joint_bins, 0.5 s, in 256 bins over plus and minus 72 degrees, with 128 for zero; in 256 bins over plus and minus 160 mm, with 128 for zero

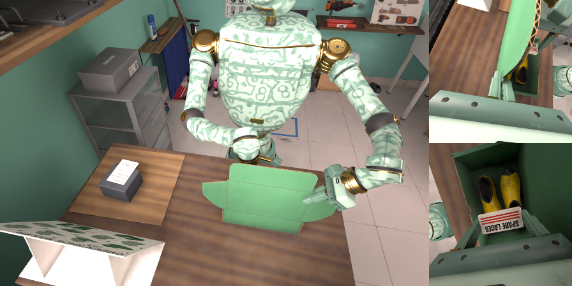R joints 61 4 -51 82 99 -127 12, 497 27 145, -2 25 -97, 100 2 -1, 83. L joints 67 35 -44 75 127 -106 -26, 577 175 222, 2 -65 -76, -100 -2 -1, 3. Torso joints 326. Base. Camera 1017 1 838, -70 -16 -70, -21 98 -1

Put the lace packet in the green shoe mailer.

129 127 128 126 127 129 128 174 128 128 128 128 128 128 128 1 128 128 128 128
